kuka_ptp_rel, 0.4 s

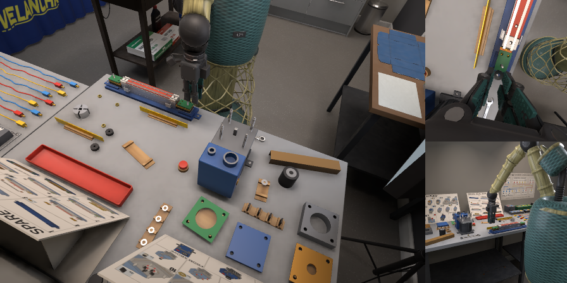R joints 160 -5 -8 127 12 -35 108, 573 -264 108, 0 0 -100, -82 57 0, 19. Torso joints 550. Base. Camera 1212 -364 668, -60 18 -78, 19 98 8

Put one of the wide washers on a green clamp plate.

PTP_REL {A1 -1.24, A2 0.68, A3 -0.25, A4 1.64, A5 0.24, A6 2.93, A7 -0.86}
GRIP(0.0)
